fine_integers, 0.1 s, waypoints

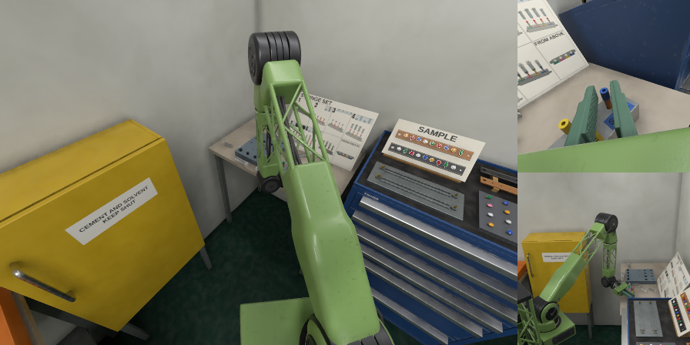R 658 -143 68, 14 -98 -18, -99 -14 0, 20. Base. Head -5 44. Camera 22 187 741, 72 -6 -70, -9 -100 0
65795,-14323,6799,14488,-12599,12115,1954,0,0,0,-900,7680

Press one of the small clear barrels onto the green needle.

65783,-14079,7543,14410,-12688,12135,1954,-9,8,2,-1047,7688
